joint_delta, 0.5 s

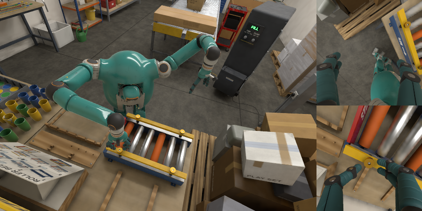R joints 112 47 -87 86 -73 85 149, 509 -92 170, 0 -1 -100, -1 100 -1, 36, tips 0 -27 146, 12 26 146, -12 26 146. L joints 62 133 -28 117 -47 99 -43, 253 418 337, 0 0 -100, 45 -89 0, 126, tips 0 75 145, 12 -74 147, -12 -74 147. Torso joints 470. Base. Camera 897 -57 930, -64 23 -73, 20 97 12

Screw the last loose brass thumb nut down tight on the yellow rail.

R558504530453544577477501t500500500i500500500m500500500 B500500500
